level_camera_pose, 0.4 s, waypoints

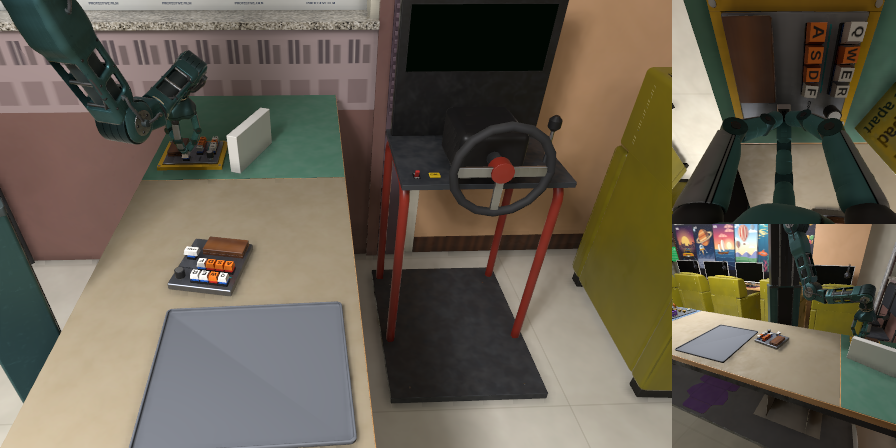R -413 640 1248, 1 100 0, 89 0 -46, 3, tips 0 -11 152, 9 5 153, -7 4 153. Base. Camera 1495, 0 58 81, 100 -1 0
R397660562501600500589500454003t500500500i500500500m500500500 B500500500

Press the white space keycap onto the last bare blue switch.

R397663562501600500589500454000t500506500i494497499m505497499
